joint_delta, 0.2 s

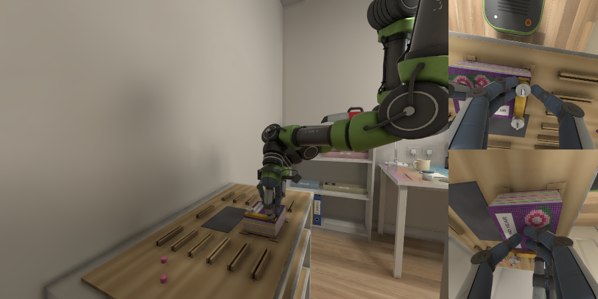R joints -35 -8 88 -27 -29 -119, 449 44 87, 19 39 -90, -98 4 -19, 4, tips 0 -11 145, 12 10 147, -12 10 146. L joints -25 -1 87 -36 -105 -65, 411 132 88, 0 0 -100, -6 100 0, 21, tips 0 21 145, 12 -17 146, -12 -17 146. Torso joints 806. Base. Camera 242 731 357, 48 -87 -11, -88 -48 -3

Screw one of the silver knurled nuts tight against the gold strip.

R501502487495507506509t500499500i500517506m500500500 L510518481526449567479t500486494i500513496m500511496 B500500500
